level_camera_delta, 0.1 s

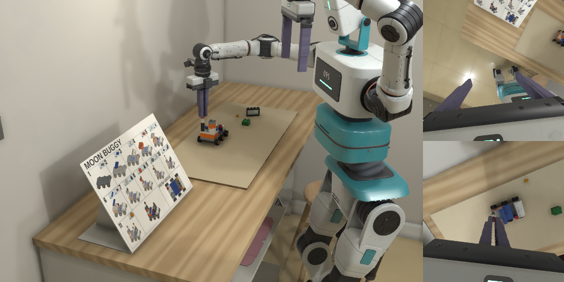R -35 778 1950, 0 100 0, 79 0 61, 8. L 230 393 1387, 0 100 0, -19 0 98, 128. Base. Camera 923, 0 42 91, 100 0 0

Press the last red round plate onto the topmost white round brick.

R500503500500500500497 L500500500
